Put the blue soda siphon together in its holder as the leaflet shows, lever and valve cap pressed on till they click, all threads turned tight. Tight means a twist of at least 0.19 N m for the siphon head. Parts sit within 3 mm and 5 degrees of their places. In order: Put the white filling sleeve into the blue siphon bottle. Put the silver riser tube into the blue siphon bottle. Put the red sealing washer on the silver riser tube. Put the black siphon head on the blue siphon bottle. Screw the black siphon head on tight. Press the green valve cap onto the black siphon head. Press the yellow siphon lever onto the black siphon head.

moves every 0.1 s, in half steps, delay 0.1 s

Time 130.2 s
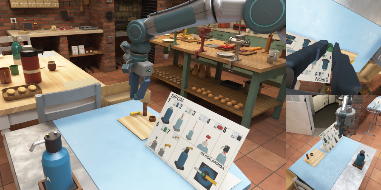C523 R491595451493599508436489576015e574508396

B573498490
B572498491
B571499491
B569499491
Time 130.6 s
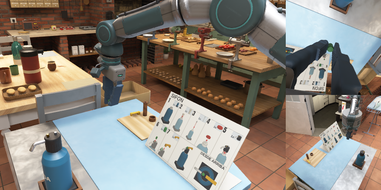C523 R466595436493599508439489578015e544508376

B566499491
B563498492
B559499492
B554499492
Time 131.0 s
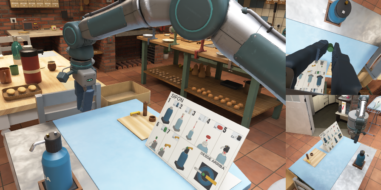C523 R445595424493599509441489580015e523507363

B549499493
B544499494
B539500495
B532500496
